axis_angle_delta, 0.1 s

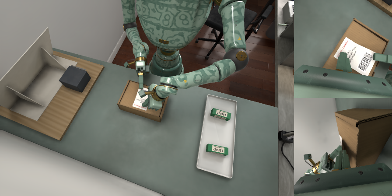R 469 -21 103, 90 34 -26, -25 -9 -96, 0. L 555 31 96, 18 -47 -87, -94 -35 -1, 0. Base. Camera 832 174 820, -39 -18 -90, -35 94 -4

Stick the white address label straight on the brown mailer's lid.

right position: 0.0 0.0 0.0; rotation: 0.45 0.66 0.60 0.1; gripper: 0.1
left position: 0.0 0.0 -0.6; rotation: 0.83 0.56 0.03 0.4
base: 0.0 0.0 0.0
